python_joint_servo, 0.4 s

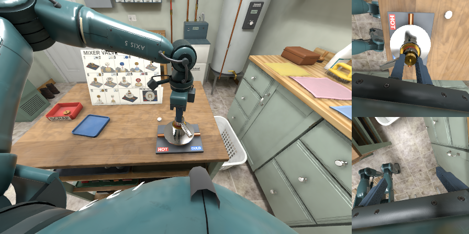R joints 27 103 -7 114 -70 104 -158, 311 -439 256, 0 0 -100, 0 -100 0, 110. L joints 118 20 -114 102 -66 73 162, 421 53 155, -1 1 -100, 100 0 -1, 25. Torso joints 340. Base. Head 10 46. Camera 109 14 469, 69 12 -72, 17 -99 0
right.servo_j([0.478, 1.805, -0.122, 1.988, -1.224, 1.810, -2.752])
right.gripper.move(0.110)
left.servo_j([2.056, 0.356, -1.996, 1.779, -1.153, 1.271, 2.832])
left.gripper.move(0.025)
torso.move(0.340)
base.move(0.000, 0.000, 0.000)
head.move(0.169, 0.798)

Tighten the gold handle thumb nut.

right.servo_j([0.470, 1.803, -0.116, 1.987, -1.225, 1.811, -2.752])
left.servo_j([2.048, 0.356, -1.998, 1.776, -1.161, 1.269, 2.812])
left.gripper.move(0.000)
